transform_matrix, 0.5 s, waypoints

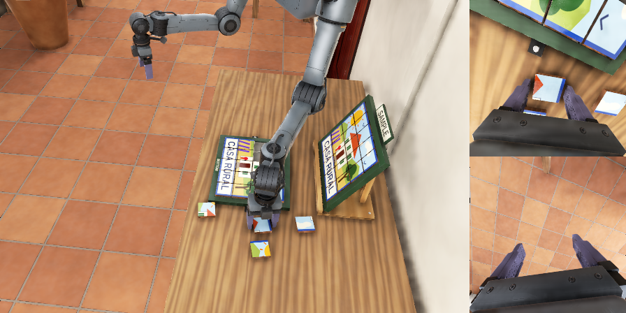R 540 -293 942, 0 0 -100, 0 100 0, 94. L 411 558 859, 0 0 -100, -96 30 0, 67. Base. Camera 817 1173 1873, -31 -64 -71, -91 41 3
right matrix: -1.000 0.000 0.000 0.540 0.000 1.000 0.000 -0.293 0.000 0.000 -1.000 0.942; gripper: 0.094
left matrix: -0.296 -0.955 0.000 0.411 -0.955 0.296 0.001 0.558 -0.001 0.001 -1.000 0.859; gripper: 0.067
base: 0.000 0.000 0.000

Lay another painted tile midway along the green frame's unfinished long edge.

left matrix: -0.288 -0.958 0.000 0.411 -0.958 0.288 0.001 0.559 -0.001 0.001 -1.000 0.859; gripper: 0.027
